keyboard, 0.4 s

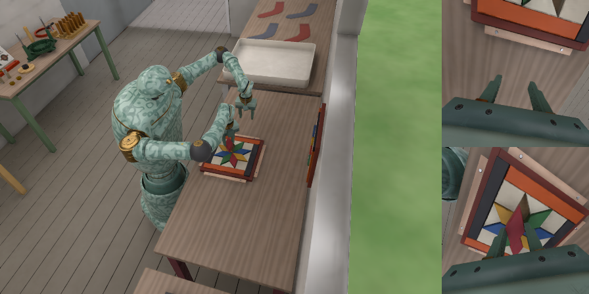R -63 1156 1085, 0 100 -1, 91 1 42, 37. L 42 1153 1274, 0 100 0, -96 0 30, 56. Base. Camera 1242, -7 74 67, 100 9 0

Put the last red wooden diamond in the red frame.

R> d9 f6 w16 q2 x6
